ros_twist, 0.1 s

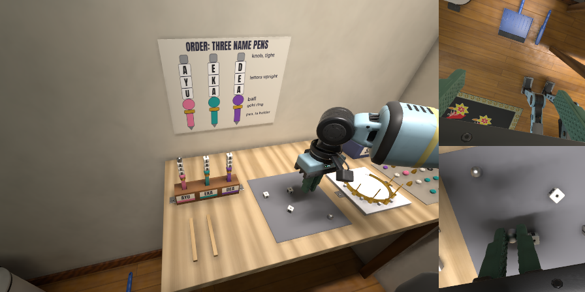R 470 -387 59, -1 0 -100, 3 100 0, 13. L 488 381 246, 0 0 -100, 0 -100 0, 110. Base. Head -18 36. Camera 222 -28 464, 77 -25 -59, -31 -95 0

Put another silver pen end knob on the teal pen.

right_twist: {linear: {x: 0.076, y: 0.185, z: 0.129}, angular: {x: -0.02, y: 0.03, z: 0.51}}
right_gripper: {position: 0.007}
left_twist: {linear: {x: 0.000, y: 0.000, z: 0.000}, angular: {x: 0.00, y: 0.00, z: 0.00}}
left_gripper: {position: 0.110}
cmd_vel: {linear: {x: 0.000, y: 0.000}, angular: {z: 0.00}}
head: {pan: 0.00, tilt: 0.00}
